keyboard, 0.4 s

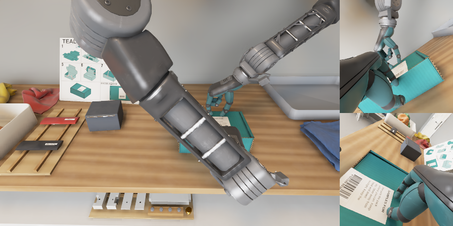R 162 383 574, -3 100 -1, -99 -3 13, 12, tips 18 28 124, 15 67 125, 6 44 74, -10 40 66. L 158 406 420, 2 85 53, -3 53 -85, 12, tips 15 -27 125, 15 -66 125, 6 -44 74, -10 -40 66. Base. Camera 471, -1 55 83, 100 1 0

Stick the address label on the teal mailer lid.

R> z6 thumb -2 -2 -1 L> d1 f13 w9 k4
